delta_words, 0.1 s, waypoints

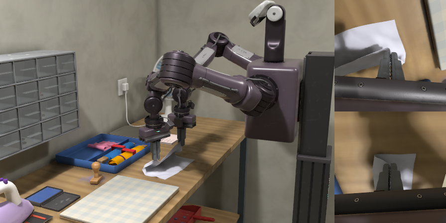R 55 517 1543, -1 100 -2, 91 0 -42, 2. L -47 512 1367, 3 100 4, -80 5 -59, 2. Base. Camera 1405, 0 24 97, 100 1 0

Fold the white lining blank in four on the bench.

R right 20 down 20 near 15 tipnear 2 cw 2 tipleft 1 close 2 L right 20 down 20 near 10 ccw 8 open 1 B501500500
